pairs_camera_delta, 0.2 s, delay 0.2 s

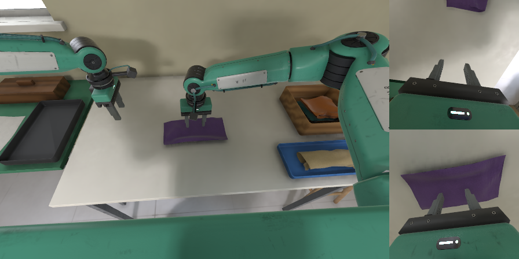R 3 -25 668, -1 61 79, -99 7 -7, 54. L -274 -68 588, 1 60 80, 6 80 -60, 52. Head -3 53. Camera 572, 0 -60 -80

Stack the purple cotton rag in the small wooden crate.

R: position x=-3 y=-1 z=+2 rotation rx=+0.0 ry=-1.9 rz=-2.6 | L: position x=-4 y=-1 z=-1 grip=-3
